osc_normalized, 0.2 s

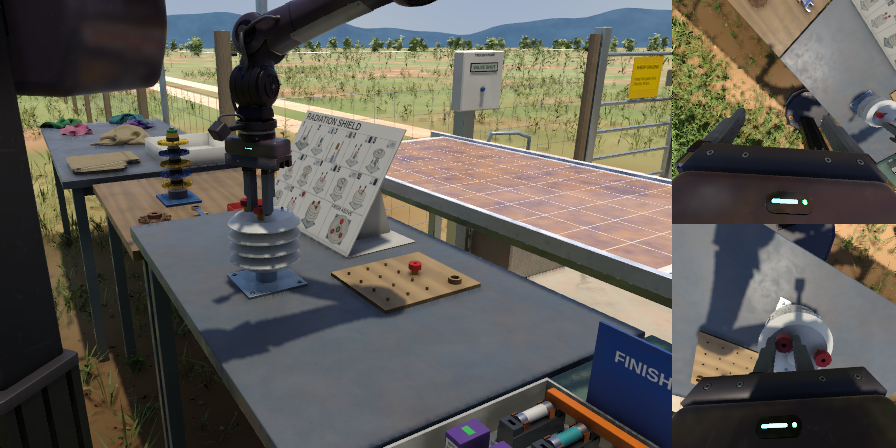R 317 -150 165, 0 0 -100, 17 98 0, 24. L 461 317 443, 0 0 -100, 0 -100 0, 110. Base. Camera -511 -593 440, 89 32 -32, 34 -94 0

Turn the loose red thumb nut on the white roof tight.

[-0.001, 0.000, -0.002, 0.010, -0.002, -0.710, 0.99, 0.000, 0.000, 0.000, 0.000, 0.000, 0.000, -1.00, 0.000, 0.000, 0.000]
